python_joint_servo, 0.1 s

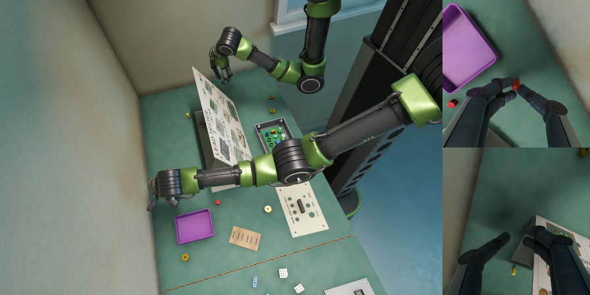R joints 32 -12 135 -23 -89 -149, 334 -428 122, 0 0 -100, -35 94 0, 18, tips 0 -18 146, 12 17 146, -12 17 146. L joints -16 40 52 24 -59 140, 716 -7 53, 0 0 -100, 65 -76 0, 1, tips 0 9 145, 12 -12 148, -12 -6 146. Torso joints 608. Base. Camera 592 390 926, -12 -51 -85, -92 38 -9
right.servo_j([0.553, -0.216, 2.351, -0.406, -1.546, -2.601])
right.gripper.move(0.018)
right.move_thumb(0.000, -0.018, 0.146)
right.move_index(0.012, 0.017, 0.146)
right.move_middle(-0.012, 0.017, 0.146)
left.servo_j([-0.286, 0.697, 0.901, 0.427, -1.025, 2.443])
left.gripper.move(0.001)
left.move_thumb(0.000, 0.009, 0.145)
left.move_index(0.012, -0.012, 0.148)
left.move_middle(-0.012, -0.006, 0.146)
torso.move(0.608)
base.move(0.000, 0.000, 0.000)

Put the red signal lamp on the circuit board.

right.servo_j([0.553, -0.217, 2.352, -0.406, -1.546, -2.600])
right.move_thumb(0.000, -0.017, 0.145)
right.move_index(0.012, 0.018, 0.146)
left.servo_j([-0.234, 0.616, 1.180, 0.556, -1.373, 2.204])
left.gripper.move(0.000)
left.move_thumb(0.000, 0.006, 0.144)
left.move_index(0.012, -0.005, 0.146)
